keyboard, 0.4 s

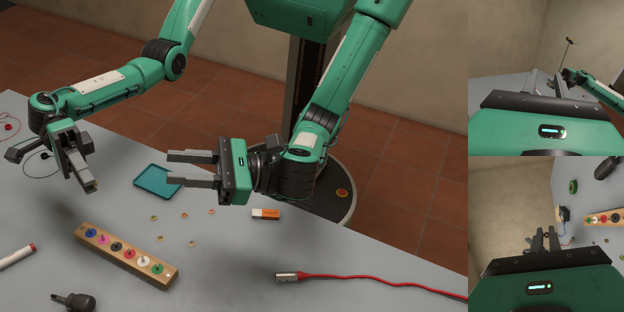R -261 540 517, 58 14 -80, -12 99 8, 13. L -96 468 484, -97 -19 -11, -9 -11 99, 36. Camera 735, 0 68 74, 100 0 0

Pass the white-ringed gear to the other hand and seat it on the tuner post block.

R> a15 r14 s13 i2 e4 l16 x12 L> a61 f18 s12 i4 e7 j7
